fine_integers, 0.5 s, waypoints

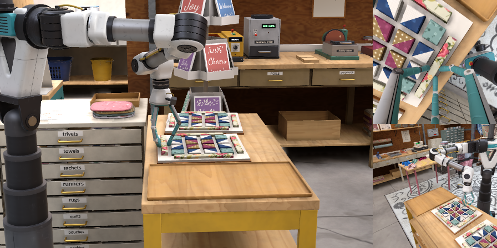R 409 -265 30, 0 -1 -100, -68 73 0, 26, tips 0 -21 200, 15 10 199, -16 10 198. Base. Camera -1029 -1544 605, 75 61 -25, 63 -78 -1
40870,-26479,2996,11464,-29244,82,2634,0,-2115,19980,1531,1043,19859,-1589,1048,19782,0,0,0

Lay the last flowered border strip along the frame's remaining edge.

40837,-26427,2879,11465,-29237,72,3391,0,-2452,20013,1915,1284,19885,-1907,1178,19834,0,12,-3
